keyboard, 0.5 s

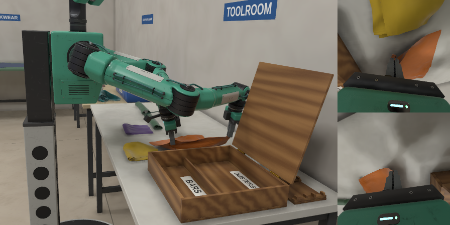R 299 447 1422, -9 98 15, 24 17 -96, 2. L 34 465 1342, 17 95 26, -12 -24 96, 2. Base. Camera 1378, 1 24 97, 100 -4 0

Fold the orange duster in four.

R> a9 r37 w36 k4 l1 L> r14 w12 e13 j4 x2
